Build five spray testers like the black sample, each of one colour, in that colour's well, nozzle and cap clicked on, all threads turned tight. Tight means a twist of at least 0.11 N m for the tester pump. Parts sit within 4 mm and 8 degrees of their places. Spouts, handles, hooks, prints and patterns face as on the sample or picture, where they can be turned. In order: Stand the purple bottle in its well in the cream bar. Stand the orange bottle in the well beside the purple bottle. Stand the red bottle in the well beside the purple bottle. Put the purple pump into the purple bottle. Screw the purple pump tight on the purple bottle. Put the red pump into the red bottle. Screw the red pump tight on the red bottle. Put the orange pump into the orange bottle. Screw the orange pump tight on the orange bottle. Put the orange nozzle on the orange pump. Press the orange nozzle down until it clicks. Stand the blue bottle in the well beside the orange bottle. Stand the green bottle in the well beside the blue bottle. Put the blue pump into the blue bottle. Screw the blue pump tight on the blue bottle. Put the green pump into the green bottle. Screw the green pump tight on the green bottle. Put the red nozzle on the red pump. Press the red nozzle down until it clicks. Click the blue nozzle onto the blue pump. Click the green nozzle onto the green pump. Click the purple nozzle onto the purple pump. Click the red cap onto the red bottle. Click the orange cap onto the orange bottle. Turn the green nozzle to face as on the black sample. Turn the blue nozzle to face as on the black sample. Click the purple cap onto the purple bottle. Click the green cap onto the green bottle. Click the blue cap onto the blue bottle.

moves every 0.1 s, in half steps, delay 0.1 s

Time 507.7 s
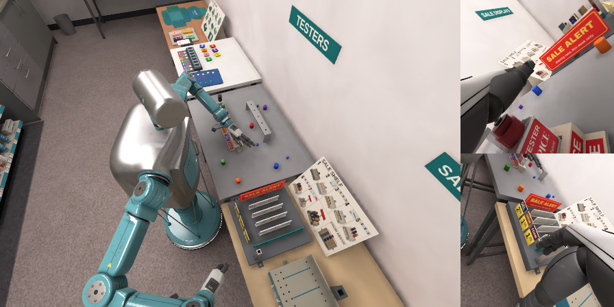C556 R483731264500600500554500584096t515488623i524605624m504606625e405688257 L514765448534590472434544560030t555396574i527356597m505346602e433700517

hold
L496514502
L496512502
L496510502
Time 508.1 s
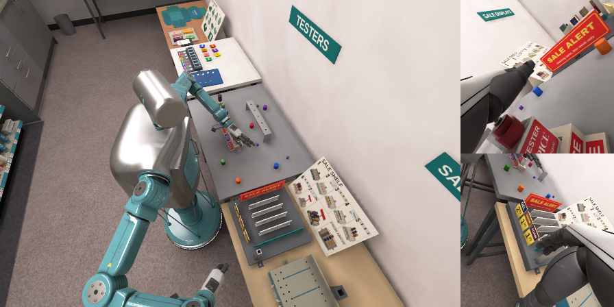C556 R483731264500600500554500584096t515488623i524605624m504606625e405688257 L514765448534589471434545560030t555396574i527356597m505346602e433700517

L496508502
L496508502
hold
L497506501
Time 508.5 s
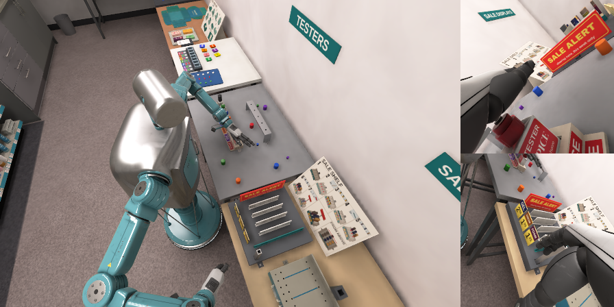C556 R483731264500600500554500584096t515488623i524605624m504606625e405688257 L513765448535589470434546559030t555396574i527356597m505346602e432700517

hold
hold
hold
hold
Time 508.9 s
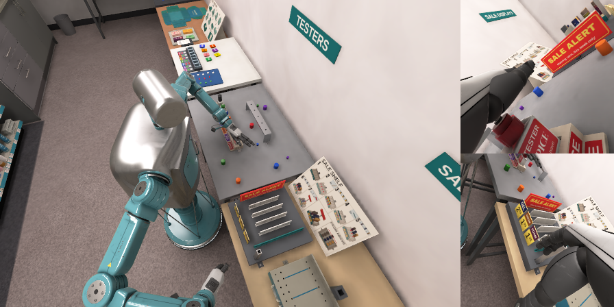C556 R483731264500600500554500584096t515488623i524605624m504606625e405688257 L513765448535588469434547559030t555396574i527356597m505346602e432700517

L499510502
L499512502
L497516501
L496518502
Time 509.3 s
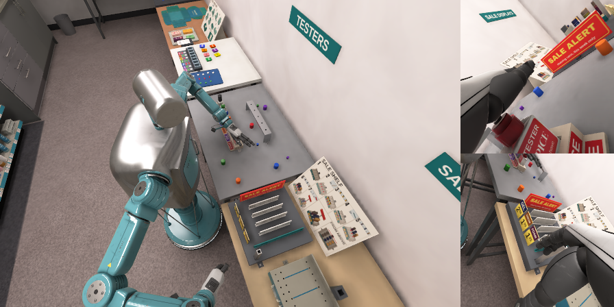C556 R483731264500600500554500584096t515488623i524605624m504606625e405688257 L513765448535588469434547559030t555396574i527356597m505346602e433700517

L496518502
hold
hold
L496520502
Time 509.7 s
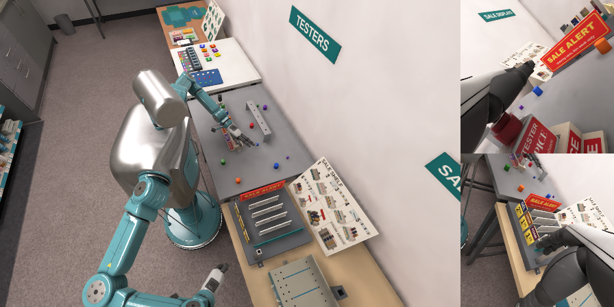C556 R483731264500600500554500584096t515488623i524605624m504606625e405688257 L513766448535589470434546559030t555396574i527356597m505346602e433700517

L496524502
L496528502
L494532501
L497528501
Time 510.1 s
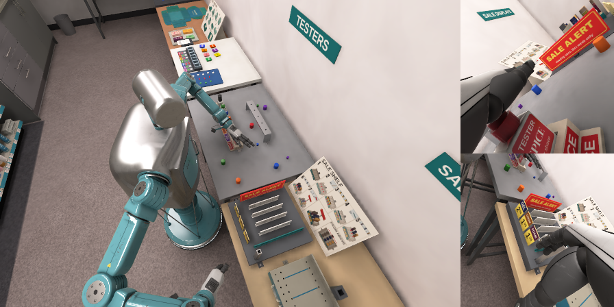C556 R483731264500600500554500584096t515488623i524605624m504606625e405688257 L513767448535589470434546559030t555396574i527356597m505346602e433701517

L494530501
hold
hold
L496518502
L496506502
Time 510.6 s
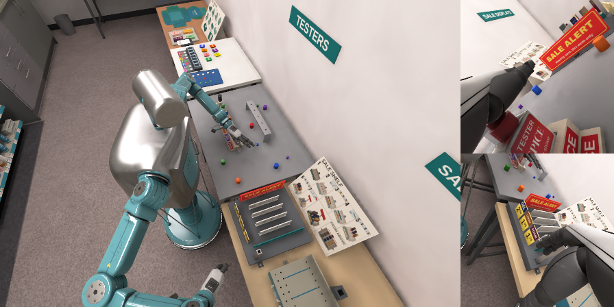C556 R483731264500600500554500584096t515488623i524605624m504606625e405688257 L513767448536589471434546560030t555396574i527356597m505346602e433701517

L498492499
L499474497496500500500
L501458498501502503500
L503450499508506510500
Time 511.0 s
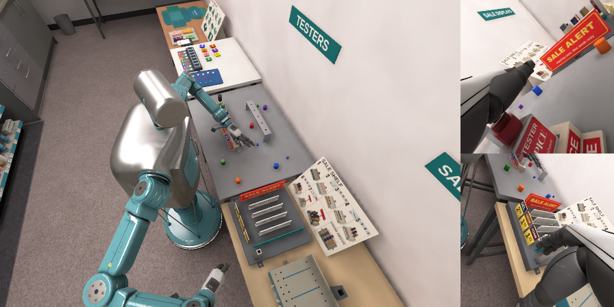C556 R483731264500600500554500584096t515488623i524605624m504606625e405688257 L513765448534589470434546559030t555396574i527356597m505346602e432700517

L503434499514512516500
L504418500519516522500
L499408506525516525500
L490404515527516524500
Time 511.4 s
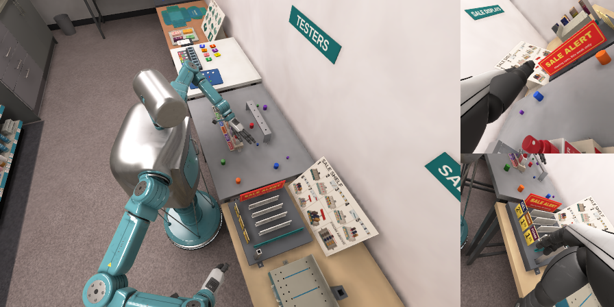C556 R483731264500600500554500584096t515488623i524605624m504606625e405688257 L514751448522595477434532568030t555396574i527356597m505346602e441683522

L482420524526518523500
L477444533522516521500
L479478529517512515500
L486504522512508510500
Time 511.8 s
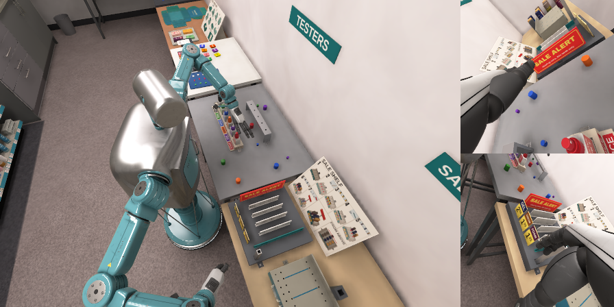C556 R483731264500600500554500584096t515488623i524605624m504606625e405688257 L510734454505600495440507580030t555396574i527356597m505346602e446659520

L491510514
L497506505
hold
hold
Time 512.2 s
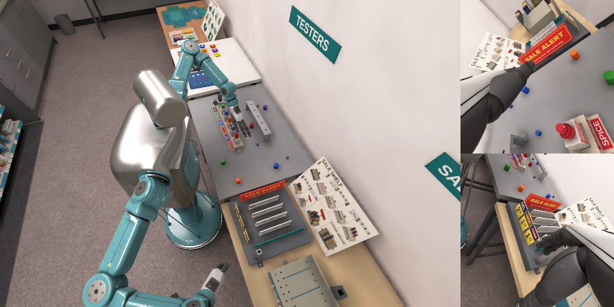C556 R483731264500600500554500584096t515488623i524605624m504606625e405688257 L507735458500600500443500582030t555396574i527356597m505346602e446656520

Lt501500500
Lt511508505i499505506m500503503
Lt523533521i499516516m501513512
Lt514562539i498524521m501526519
Lt480586545i498531520m502539519
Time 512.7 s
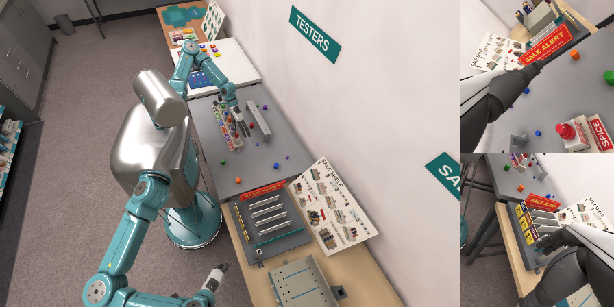C556 R483731264500600500554500584096t515488623i524605624m504606625e405688257 L507735458500600500443500582034t566404580i526361603m505350606e446656520

Lt442588531i498522513m501535512
Lt449559513i499514507
Lt465532499
Lt485512497
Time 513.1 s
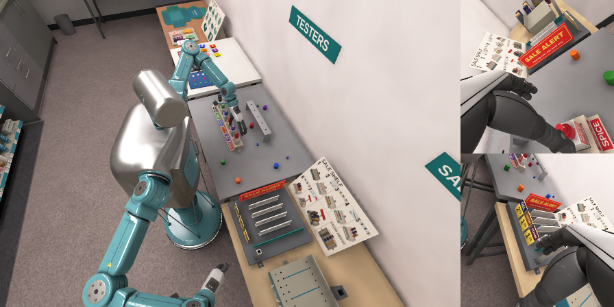C556 R483731264500600500554500584096t515488623i524605624m504606625e405688257 L507735458500600500443500582094t530500626i524391623m506392625e446656520

Lt494505498
Lt497502499e491524506
Lt499501500e485546509
Le486552508
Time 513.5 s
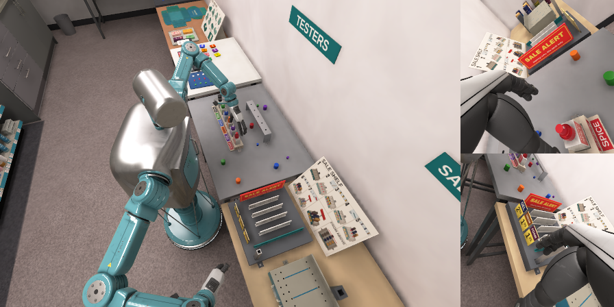C556 R483731264500600500554500584096t515488623i524605624m504606625e405687257 L508735457500600500442500582096t516512623i524394624m506394625e445658521

Le490538505
Le491528504
hold
Le497518501
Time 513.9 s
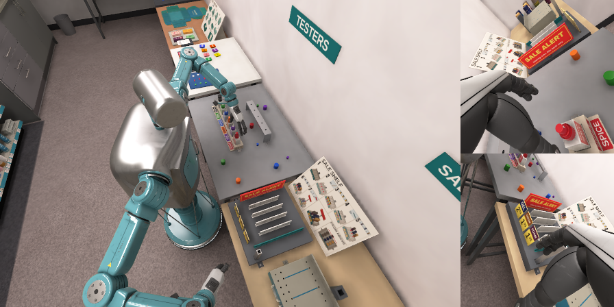C556 R483731264500600500554500584096t515488623i524605624m504606625e405688257 L507735458500600500443500582096t515513623i524394624m506394625e442667522

hold
hold
Le500514500
Le498512503
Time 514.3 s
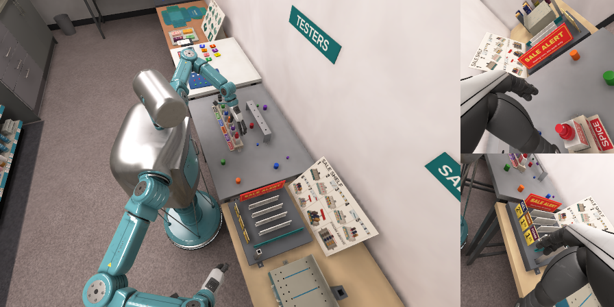C556 R483731264500600500554500584096t515488623i524605624m504606625e405688257 L507735458500600500443500582096t515512623i524394624m506394625e442669522

hold
Re502500501 Le499512502
L500500500
hold
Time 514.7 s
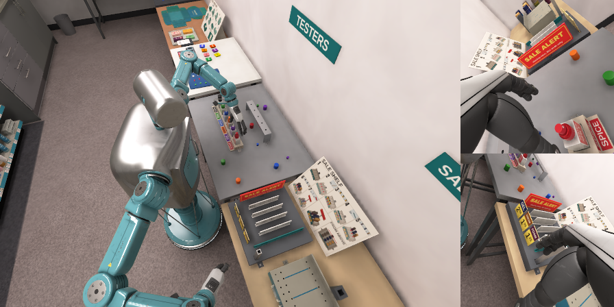C556 R483731264500600500554500584096t515488623i524605624m504606625e405688257 L507735458500600500443500582096t515512623i524394624m506394625e441671522

hold
Re502500501 Le498510499
hold
hold
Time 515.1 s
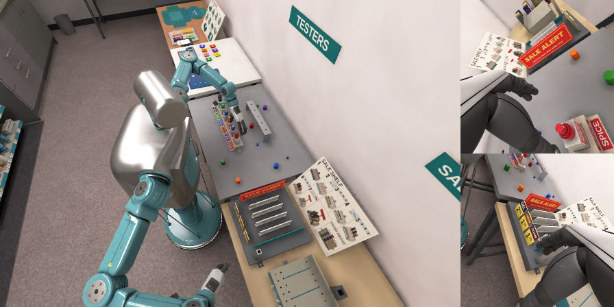C556 R483731264500600500554500584096t515488623i524605624m504606625e405688257 L508735458500600500443500582096t515512623i524394624m506394625e441672522

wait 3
Le503500499
hold
hold
Le503500499
Le503502499
hold
